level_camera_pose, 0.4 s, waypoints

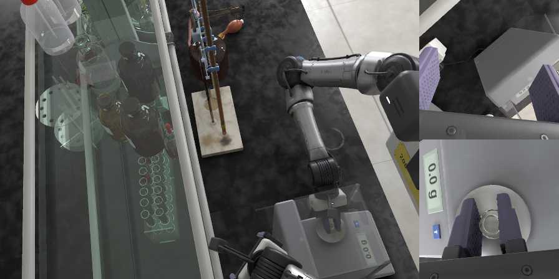R 227 1240 345, 15 69 -71, -98 0 -20, 19. L -7 917 187, -23 92 33, 60 -13 79, 94. Camera 1372, -10 88 46, 99 11 0
R557810336515569429402500480019 L498729297477592533560487579094

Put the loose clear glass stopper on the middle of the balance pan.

R557810336515569429402500480044
